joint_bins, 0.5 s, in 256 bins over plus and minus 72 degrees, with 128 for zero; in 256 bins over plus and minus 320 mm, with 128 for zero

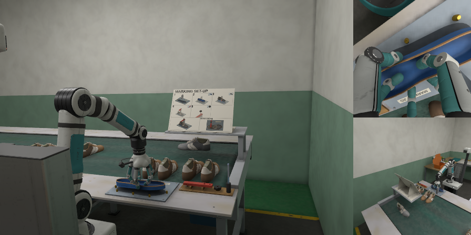R joints 7 5 119 0 57 -13, 486 -46 48, 0 1 -100, 99 11 0, 63, tips 0 -41 146, 24 -8 142, 22 30 145, -24 32 145, -24 -8 142. Torso joints 473. Base. Camera -610 -655 578, 92 34 -17, 34 -94 -5

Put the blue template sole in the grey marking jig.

128 130 129 128 125 128 78 128 128 128 128 128 128 128 128 128 128 128 128 128 128 128 128 128 128 128
